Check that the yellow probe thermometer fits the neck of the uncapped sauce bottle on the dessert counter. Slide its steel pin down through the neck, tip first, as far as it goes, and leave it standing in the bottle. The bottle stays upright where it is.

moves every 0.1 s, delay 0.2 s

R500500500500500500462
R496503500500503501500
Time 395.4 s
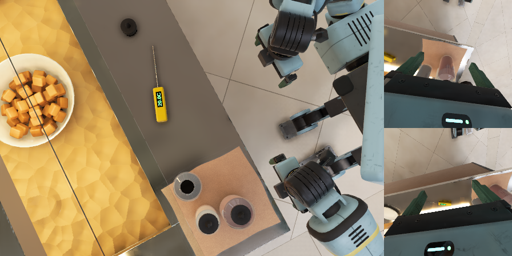C582 R547739322500600499546499411110e570702393 L556751249499600500546500411110e608714195

R488508499501508501500
R479515497501515502500
R471521495502521503500
R465524493502525504500
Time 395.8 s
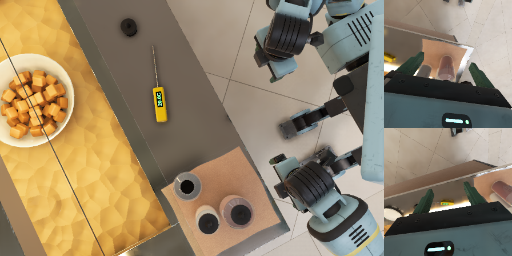C582 R541742322498600500534501406072e569702392 L556751249499600500546500411110e608714195

R461526490502528505500
R458528489502530505500e478501478
R458529489502530505500e468512479
R458529489502530505500e465518479
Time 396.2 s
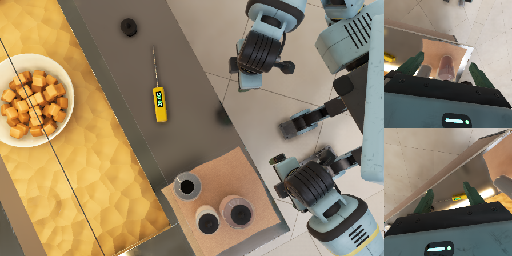C582 R525754318494600506493506400072e562700383 L556751249499600500546500411110e608714195

R458529488502530506500e465520477
R459528487502530506500e467522476
R460529487502530505500e469523474
R460530488502530505500e471524472
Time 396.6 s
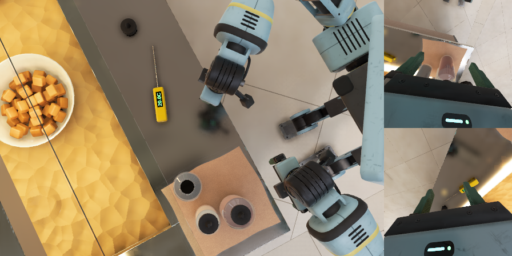C582 R506766313491599514449507415072e547709373 L556751249499600500546500411110e608714195

R460530488502530506500e472527470
R461531488502531505500e475529469
R462532488502531505500e478530467
R466530490502528505500e481529468
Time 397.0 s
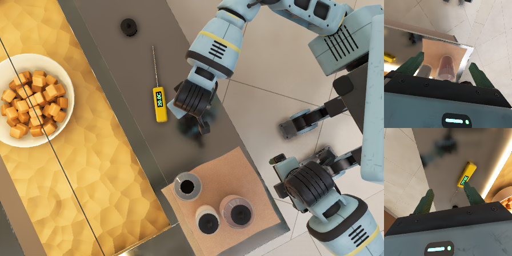C582 R489779308493597521415505447072e535720359 L556751249499600500546500411110e608714195

R471527492502523505500e483535476
R479523495501518504500e486536486
R489518499500512502500e491528495
R495510501500507501500e496515499
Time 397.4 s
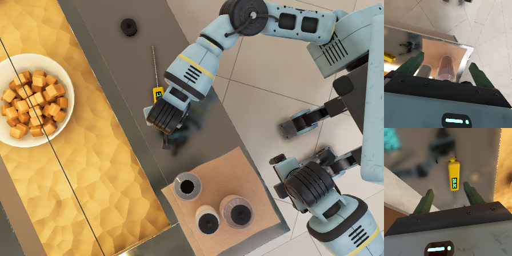C582 R476791305496596527402501481072e528735348 L556751249499600500546500411110e608714195

R498504501
hold
hold
R500502501
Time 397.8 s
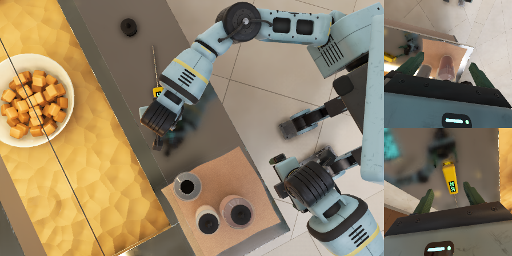C582 R475794305497596527401500487072e527739347 L556751249499600500546500411110e608714195

R497507503
R494514505
R494520507
R495522507
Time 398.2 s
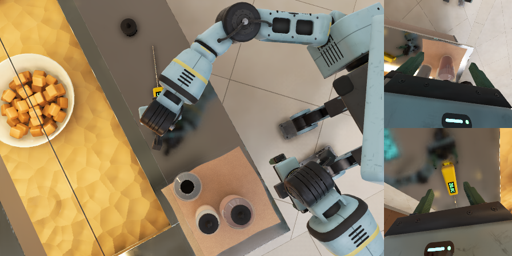C582 R474797306497596527401500487072e526740348 L556751249499600500546500411110e608714195

R497521507
R498518506
R500515504
R500510502
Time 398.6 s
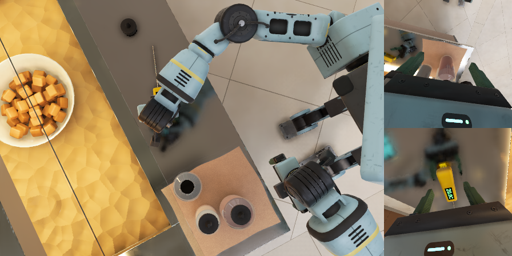C582 R472806309497596527401500487072e525744349 L556751249499600500546500411110e608714195

R500504501
R500501501
R500500500
hold
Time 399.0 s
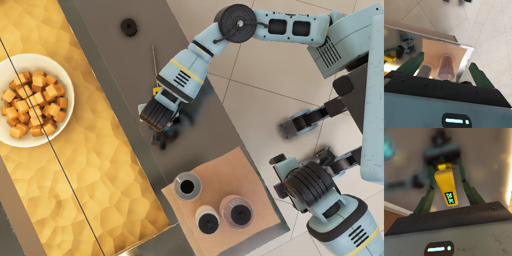C582 R472809310497596527401500487072e525745350 L556751249499600500546500411110e608714195

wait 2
R500500500500500500460
R500500500500500500460
R500500500500500500460
R500500500500500500460
R500500500500500500460
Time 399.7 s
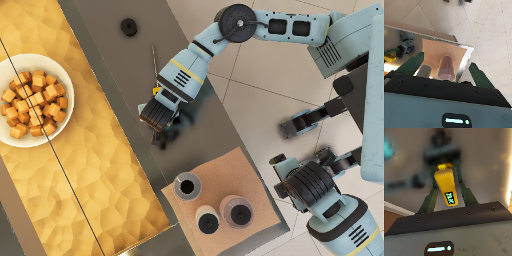C582 R472809310497596527401500487041e525745350 L556751249499600500546500411110e608714195

hold
R501495501e500502504
R504487501e502496507
R507477501497501501500e503487511
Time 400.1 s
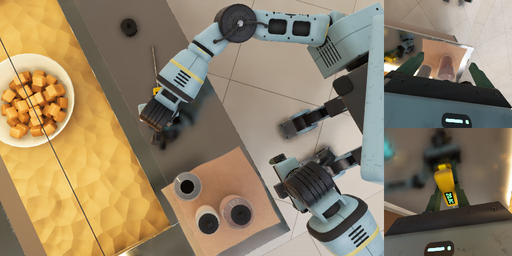C582 R472808310496596527401500487033e525745351 L556751249499600500546500411110e608714195

R509467499493502502500e505485519
R511460496488503502500
R511455492485503502500
R510455488483503503500
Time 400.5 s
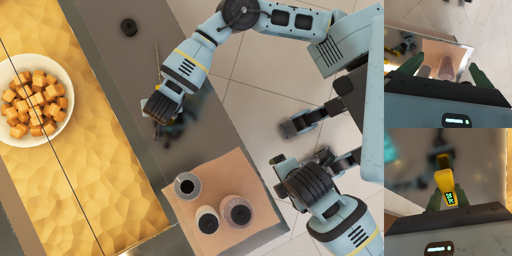C582 R476795309494598517401496490033e527739359 L556751249499600500546500411110e608714195

R509454485482504503500e509489522
R509454485482504503500e508492519
R509454484482504503500e508492516
R508454482482503503500e507492512
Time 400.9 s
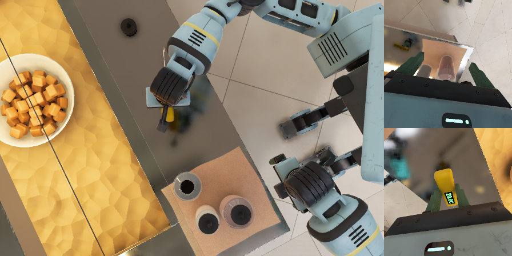C582 R480775303489599491401489497033e531734368 L556751249499600500546500411110e608714195

R508454480482503503500e507491510
R508455479482504503500e506492508
R508455478482504504500e505493506
R508455477482503504500e505493505
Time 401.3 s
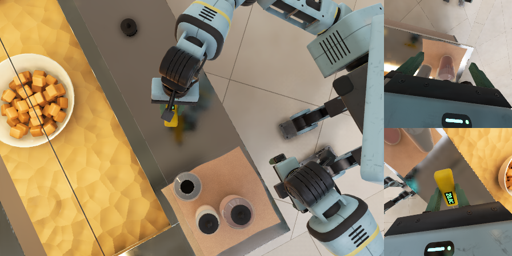C582 R484754294483592465401485507033e534730373 L556751249499600500546500411110e608714195

R508455477482503503500e504494503
R509455475482504503500e503494501
R509456474482504504500
R509456473482503504500
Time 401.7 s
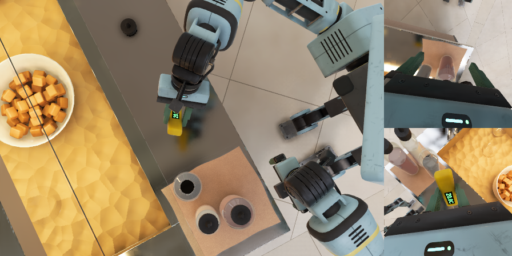C582 R488735284476578442403483517033e536727374 L556751249499600500546500411110e608714195

R510458472482503503500
R511459470481504504500
R513461467481504504500e500495493
R514466467482503504500e499497492
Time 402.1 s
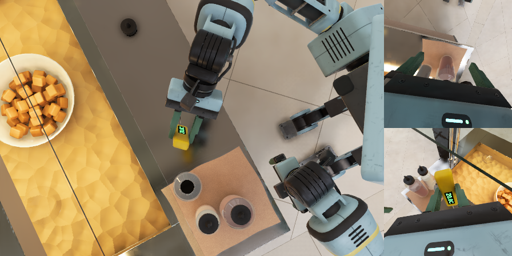C582 R492716271468558425405483527033e537723372 L556751249500600500546500411110e608714195

R513473468482503503500e500497494
R513481470482504503500e500498497
R513489474482504504500
R511496479484503504500
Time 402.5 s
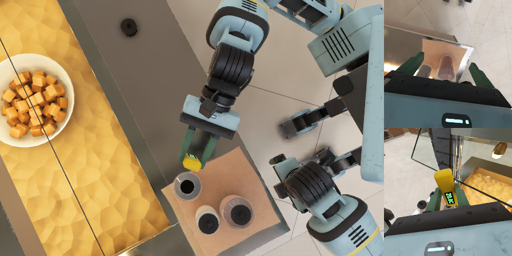C582 R498703257461534414408487537033e537721369 L556751249499600500546500411110e608714195

R508500486488502502500
R505502492492501501500
hold
hold
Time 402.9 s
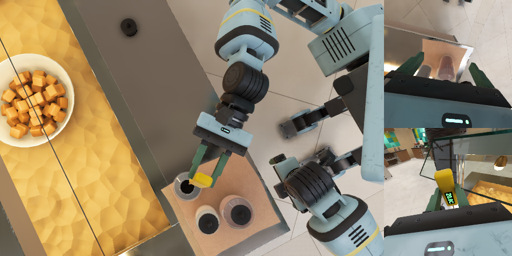C582 R502702250457515411410490542033e537721369 L556751249499600500546500411110e608714195

hold
R500500500
R499503500
R497509501500499501500
R495517501
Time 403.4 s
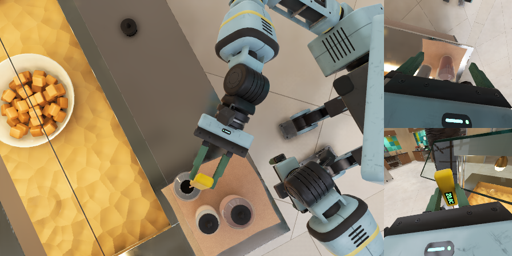C582 R501703250457515411410490542033e537722370 L556751249499600500546500411110e608714195

R495523500
R495527497500500499500
R492531496501500497500
R490534495502500495500e493514497
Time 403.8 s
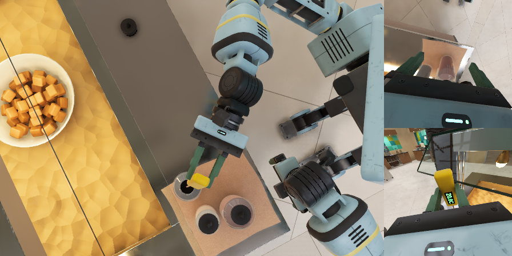C582 R499712250457515411410490541033e536726371 L556751249499600500546500411110e608714195

R490533495503500494500e493513495
R491533495504500494500
R493533496503500495500
R495531497502500496500
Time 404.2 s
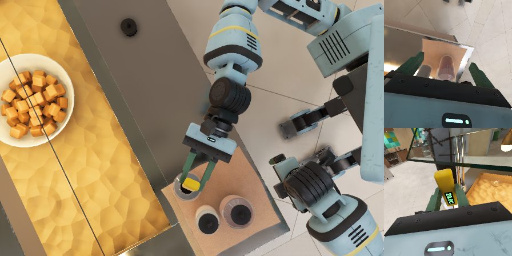C582 R495727248459522412409496541033e533731369 L556751249499600500546500411110e608714195

R497528499502500497500
R499522500501500498500
R500516500
R500510500
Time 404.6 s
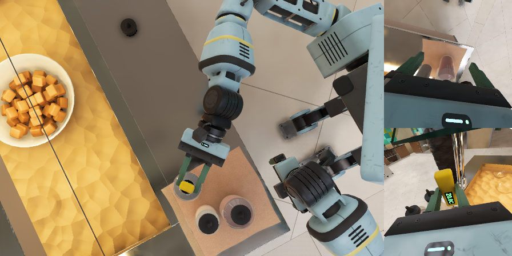C582 R493740247460527412409499541033e531735369 L556751249499600500546500411110e608714195

R500508500
R500505500
hold
hold
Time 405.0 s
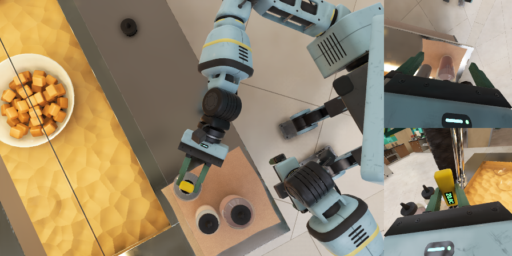C582 R493744247460527412409499541033e531737369 L556751249499600500546500411110e608714195

R500500500500500500540
R500500500500500500540
R500500500500500500540
R500500500500500500526
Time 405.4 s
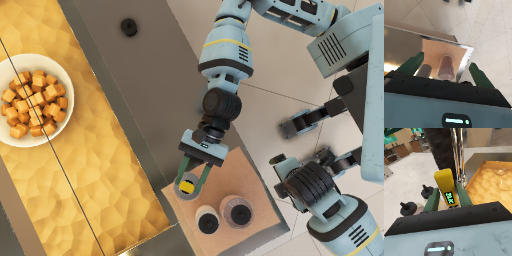C582 R493744247460527412409499541055e531737370 L556751249499600500546500411110e608714195

hold
hold
R502499504
R505498510
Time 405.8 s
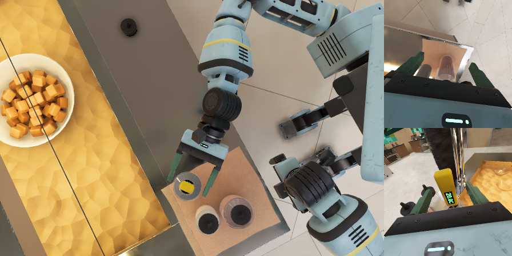C582 R493744247460527412409499541081e531737370 L556751249499600500546500411110e608714195

R509496520
R512494529
R515491536e514504533
R517488538e516506534
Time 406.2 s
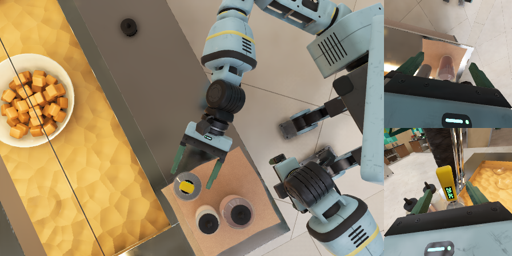C582 R497742255460526412409499541081e534737378 L556751248499600500546500411110e608714195

R516488535
R513489527
R508492517
hold
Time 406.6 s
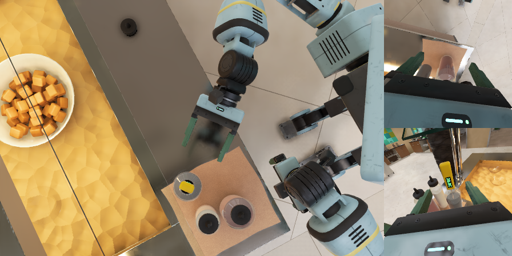C582 R504737270460526412409499541081e541739391 L556751249499600500546500411110e608714195

R500499501
hold
R500500500
hold
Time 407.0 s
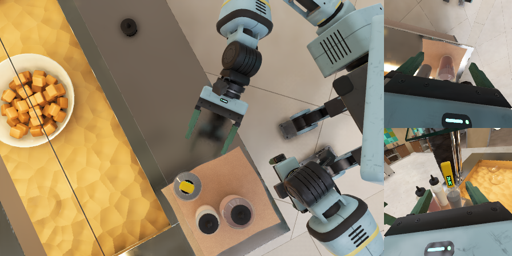C582 R505736272460527412409499541081e542739393 L556751249499600500546500411110e608714195

hold
hold
hold
hold
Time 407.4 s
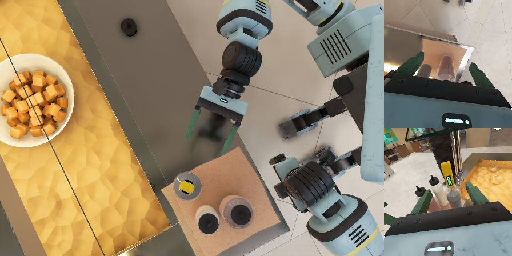C582 R505736272460527412409500541081e542739393 L556751249499600500546500411110e608714195

hold
hold
hold
hold
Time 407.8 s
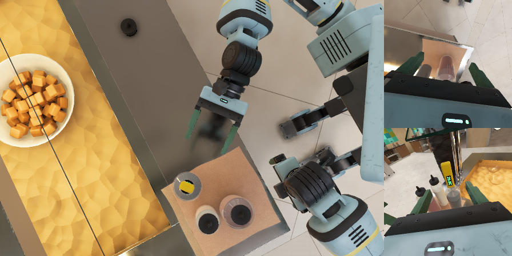C582 R505736272460527412409500541081e542739393 L556751249499600500546500411110e608714195

done
